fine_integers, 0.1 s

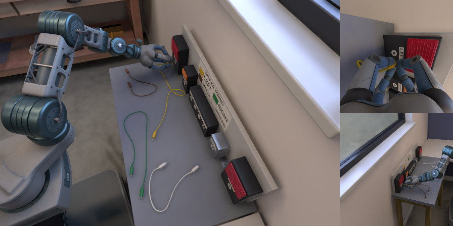R 710 373 879, 85 -12 -50, 25 -75 61, 13, tips 0 -19 157, 12 0 154, 0 13 154, -19 0 157. Base. Camera 410 -312 1556, 23 49 -84, 91 -41 0
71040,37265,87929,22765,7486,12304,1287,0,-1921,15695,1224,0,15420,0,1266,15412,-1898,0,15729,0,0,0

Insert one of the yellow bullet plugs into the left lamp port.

71094,37370,87812,22765,7485,12304,0,0,-1450,15502,1187,0,15393,0,1225,15397,-1261,-200,15493,-2,0,4
